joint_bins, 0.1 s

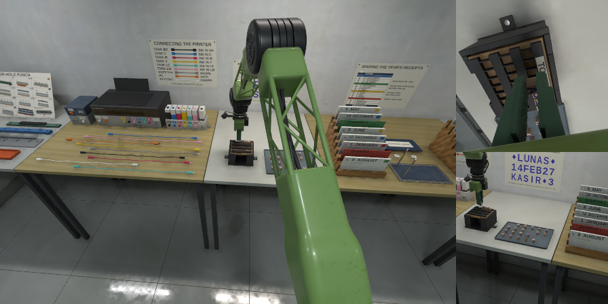R joints -13 50 86 0 44 -76, 949 210 108, 0 -1 -100, 100 0 0, 13. Torso joints 643. Base. Camera 25 201 794, 76 5 -64, 7 -100 0

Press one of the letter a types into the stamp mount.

128 128 128 128 128 128 0 128 128 128 128
